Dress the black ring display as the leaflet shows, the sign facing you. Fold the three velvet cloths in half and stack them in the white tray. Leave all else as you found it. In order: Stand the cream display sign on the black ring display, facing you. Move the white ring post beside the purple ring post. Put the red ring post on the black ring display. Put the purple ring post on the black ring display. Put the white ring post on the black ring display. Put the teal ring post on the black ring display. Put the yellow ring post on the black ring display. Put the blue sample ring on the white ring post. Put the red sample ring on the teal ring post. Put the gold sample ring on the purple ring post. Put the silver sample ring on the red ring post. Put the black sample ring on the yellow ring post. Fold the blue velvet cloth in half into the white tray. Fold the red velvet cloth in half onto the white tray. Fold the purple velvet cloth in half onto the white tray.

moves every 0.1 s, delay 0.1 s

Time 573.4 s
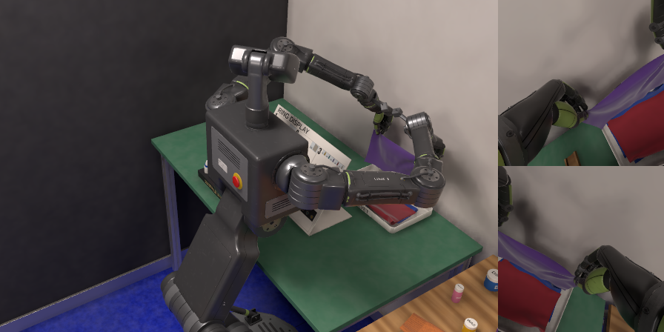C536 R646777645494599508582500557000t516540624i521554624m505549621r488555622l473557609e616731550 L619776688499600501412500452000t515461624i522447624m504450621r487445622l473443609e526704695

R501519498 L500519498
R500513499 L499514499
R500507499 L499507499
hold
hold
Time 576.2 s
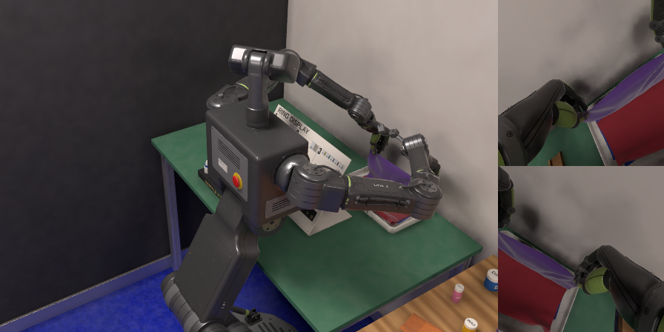C536 R645795642492599508582502558000t516540624i521554624m505549621r488555622l473557609e615740548 L618794686497600500413498451000t515461624i522447624m504450621r487445622l473443609e530714694

R499501499 L497503499
R501500501 L501503501
R503500503501500499500 L505502502500500499500
R504499503 L506500504501500498500
R504498503 L506499504
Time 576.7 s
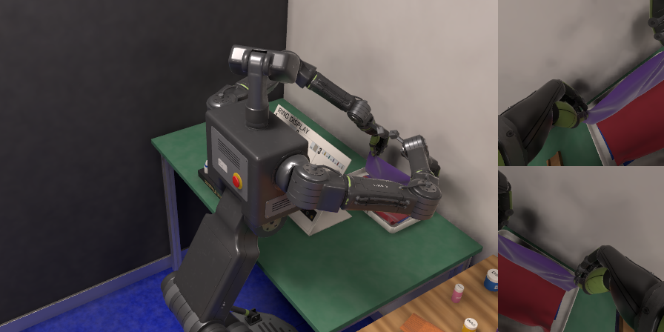C536 R646796643493599508582501557000t516540624i521554624m505549621r488555622l473557609e615740549 L618796686498600501413498451000t515461624i522447624m504450621r487445622l473443609e530715694

R504498503501500499500 L506499504
R504499503 L506500504
R503501502 L505502503500500499500
R502502501 L503504501e504503496
R501504500 L501505501
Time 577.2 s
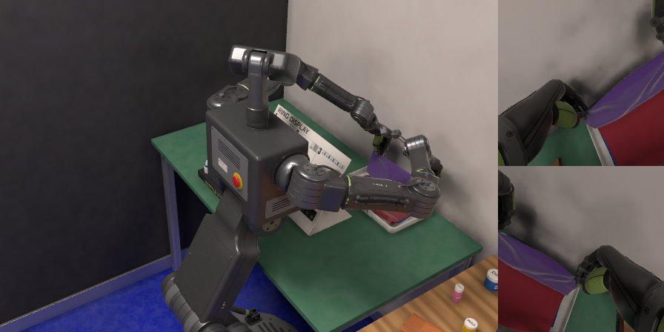C536 R648796644494599509582500557000t516540624i521554624m505549621r488555622l473557609e614740550 L622797688499600501413500452000t515461624i522447624m504450621r487445622l473443609e532717693

R499506499 L499505500
R497506499 L497506498
R495506498 L496506498500500501500
R493506496499500501500 L494507497
R493506495498500502500 L493507495499500502500
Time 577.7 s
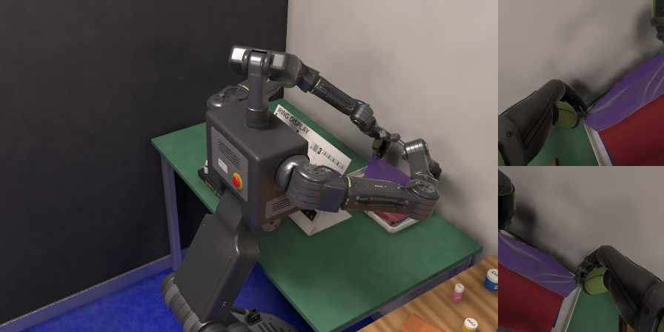C536 R648800644493599508582501558000t516540624i521554624m505549621r488555622l473557609e614742551 L621801688498600501413499452000t515461624i522447624m504450621r487445622l473443609e533719692

R493506495498500502500 L492507495498500502500
R492506495499500502500 L492506495498500502500
R491507495498500503500 L491507495499500503500
R491508494497500504500 L490507494499500504500
R490509494497500504500 L490508494498500504500
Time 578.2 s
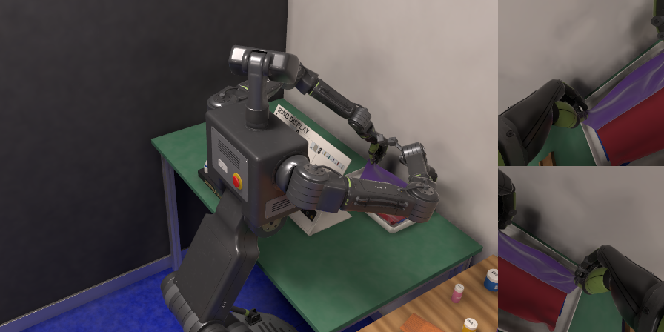C536 R644804641489599505582507557000t516540624i521554624m505549621r488555622l473557609e614743549 L617805685494600499413494452000t515461624i522447624m504450621r487445622l473443609e533720693

R490510493497500504500 L490509494497500504500
R489509494497500504500 L489510493497500504500
R490508494498500504500 L489509493498500504500
R492507495498500503500 L491507495498500504500
R494505496498500502500 L494504496e504502497
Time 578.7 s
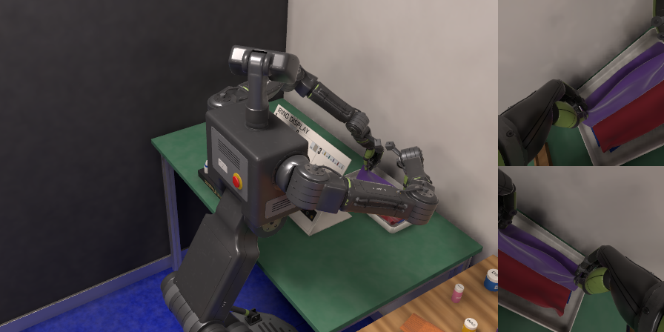C536 R638809638481598500581515557000t516540624i521554624m505549621r488555622l473557609e613745549 L612811682486599494413485452000t515461624i522447624m504450621r487445622l473443609e532722693

R496502498 L497502498499500501500
L498500499
hold
hold
hold
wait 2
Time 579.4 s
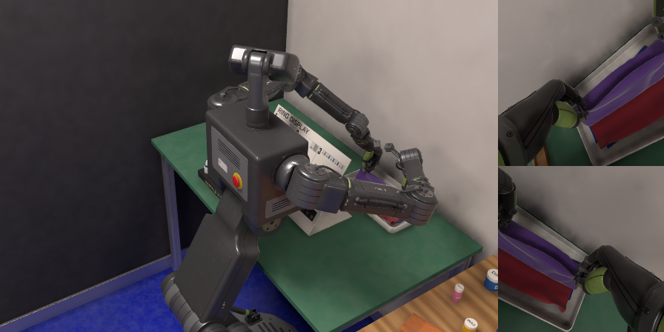C536 R637810637480598499581517557000t516540624i521554624m505549621r488555622l473557609e613746549 L611812682484599493414483452000t515461624i522447624m504450621r487445622l473443609e533723693

R497499498 L497499498500500501500
R495500497499500501500 L495499497
R493501495499500502500 L493499495499500502500
R491501494499500502500 L491499495
R490501494498500502500 L490499494499500502500
R489501494498500503500 L489500494498500503500
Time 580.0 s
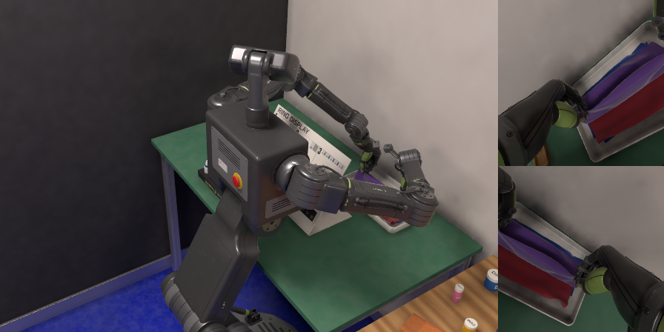C536 R635811636478597498580520556000t516540624i521554624m505549621r488555622l473557609e613746547 L609812680482598492414480453000t515461624i522447624m504450621r487445622l473443609e532722693

R490501494498500503500 L490500494498500503500
R491501494498500502500 L490500494499500503500
R492501495499500502500 L492499495499500502500
R494500496 L494499496
R496499498499500501500
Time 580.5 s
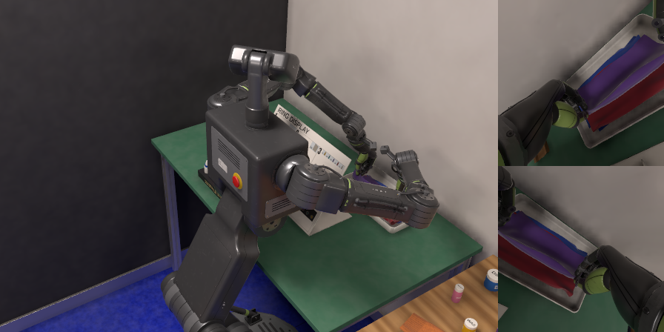C536 R630812633474596494579525556000t516540624i521554624m505549621r488555622l473557609e613746546 L604812677477597490415475453000t515461624i522447624m504450621r487445622l473443609e531722694

hold
hold
hold
hold
R501496501501500499500 L501497501
R504494503502500498500 L504494502501500499500
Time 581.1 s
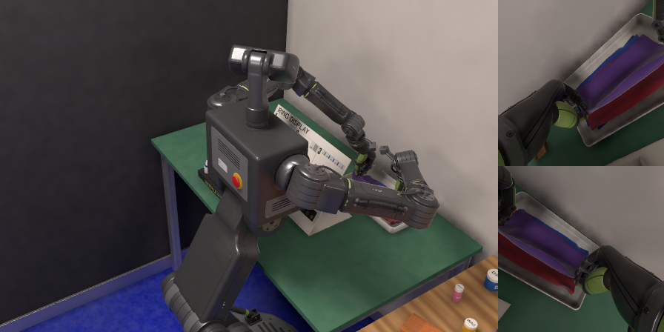C536 R629812632473596493579526555000t516540624i521554624m505549621r488555622l473557609e613746546 L603812677477597489415475453000t515461624i522447624m504450621r487445622l473443609e531722695

R507490504502500497500 L507490504502500497500
R509488506503500496500 L509487506502500496500e502494498
R510487507503500495500 L509487507502500495500e502492498
R510487506503500496500 L509487506503500495500e502494498
R510486506503500496500 L509487506503500496500
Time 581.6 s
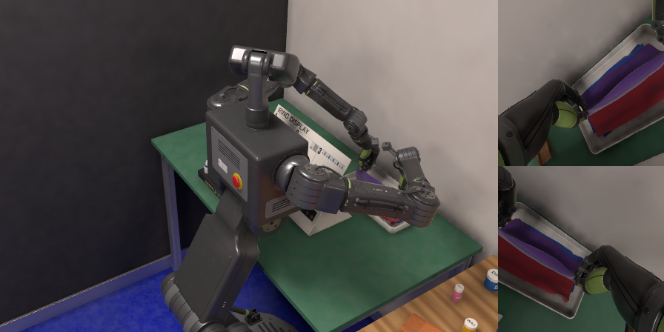C536 R634808635478598498580519556000t516540624i521554624m505549621r488555622l473557609e614744547 L608808679482598492414480453000t515461624i522447624m504450621r487445622l473443609e531719694

R509487505503500496500 L509487506502500496500
R509487506503500496500 L509486506502500496500
R508488505502500496500 L507486505502500496500
R507487505502500497500 L506486504502500496500
R508487505502500497500 L506487504502500496500
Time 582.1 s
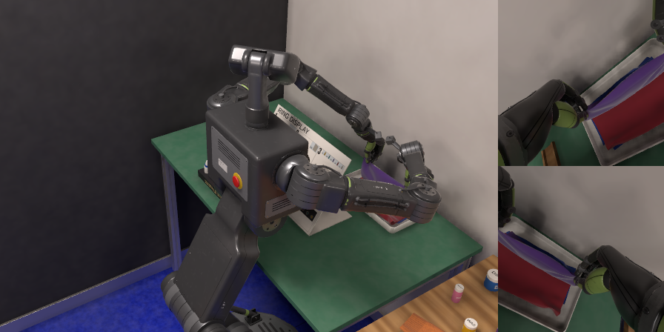C536 R640802639485599502581511557000t516540624i521554624m505549621r488555622l473557609e614742547 L613801683489599496413489452000t515461624i522447624m504450621r487445622l473443609e531716694

R508487505502500497500 L507487504502500497500
R507488505502500497500 L507487505502500497500
R507490505502500497500 L506488504502500497500
R506492504502500497500 L506491504501500497500
R504494503502500498500 L507494505501500498500
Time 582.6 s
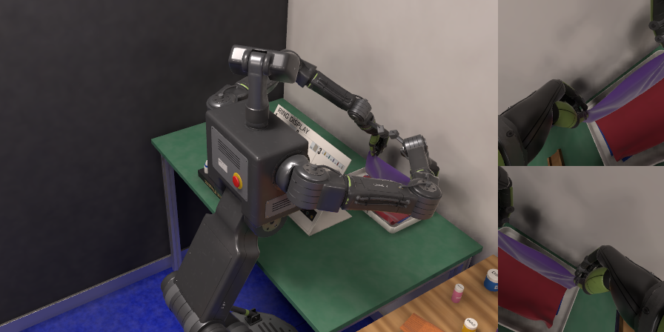C536 R645796642490599506582505557000t516540624i521554624m505549621r488555622l473557609e615740549 L617795685495600500413496452000t515461624i522447624m504450621r487445622l473443609e530714694

R503496502502500498500 L507496505501500498500
R503497502 L507497504
R503498502501500499500 L506498504501500498500
R502498502501500499500 L505500503
R501500501 L503502502
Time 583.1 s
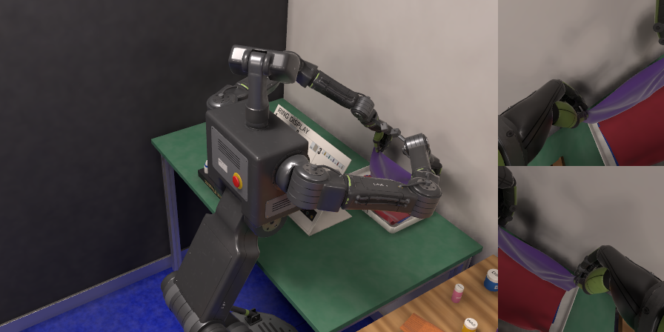C536 R647794644493599508582501558000t516540624i521554624m505549621r488555622l473557609e615739550 L622793688499600501412499452000t515461624i522447624m504450621r487445622l473443609e532715693

R500501500 L502503501
R500501499 L501505501
R499502499 L500505500e505503496
R497504498 L498505499
R496505498499500501500 L497504498500500501500
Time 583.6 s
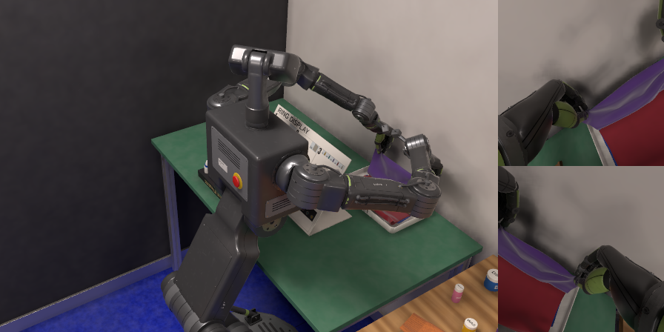C536 R648795644494599509582500558000t516540624i521554624m505549621r488555622l473557609e614740550 L623796689499600501412500452000t515461624i522447624m504450621r487445622l473443609e533717692

R495505497 L495506497
R494505497499500501500 L494506496499500501500
R493506495499500501500 L492507496499500502500
R492507495499500502500 L492506496499500502500
R492507495498500503500 L491507495499500502500
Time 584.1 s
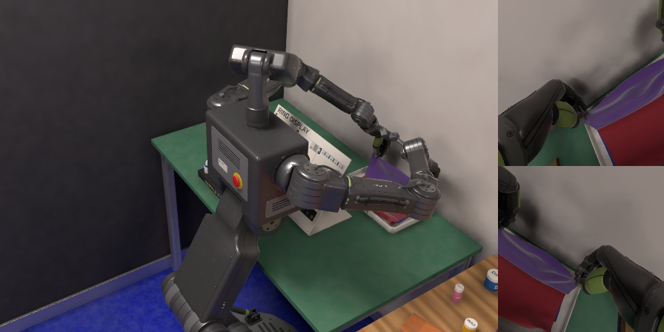C536 R646799643492599507582502558000t516540624i521554624m505549621r488555622l473557609e614741549 L621799688497600500412497452000t515461624i522447624m504450621r487445622l473443609e533718692

R492507495498500503500 L491507495499499503500
R491507495498500502500 L491507495498499503500
R491507495498500502500 L491507494498500503500
R491507495498500503500 L490508494498500503500
R490508493498500503500 L490508494498500503500
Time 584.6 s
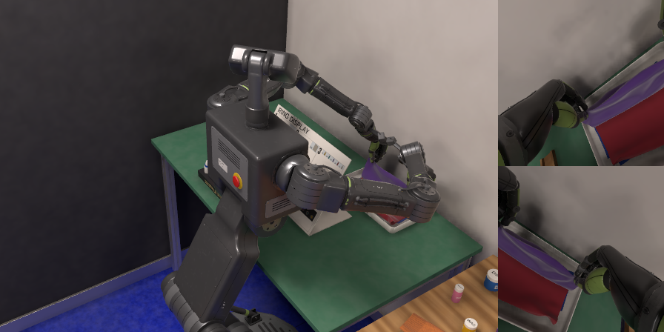C536 R641803640487599504581508557000t516540624i521554624m505549621r488555622l473557609e614743548 L617804685492600497413492451000t515461624i522447624m504450621r487445622l473443609e533720693

R489509493497500504500 L489508493498500504500
R489509493497500504500e498508501 L488508492498500504500
R490509494497500504500 L488508493498500504500
R490509493497500504500 L489508494498500504500e502501498
R489508494498500504500 L490507493498500504500
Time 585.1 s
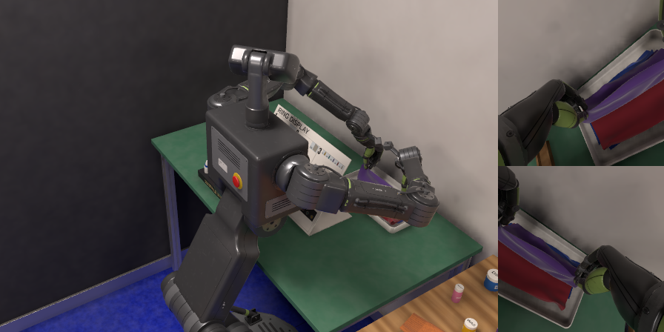C536 R636809636480598499581517557000t516540624i521554624m505549621r488555622l473557609e613746547 L611809682485599494414484452000t515461624i522447624m504450621r487445622l473443609e532722693

R491506495498500503500 L491506494498500503500
R494504496498500502500 L492505495498500503500
R496502498
hold
L499499500
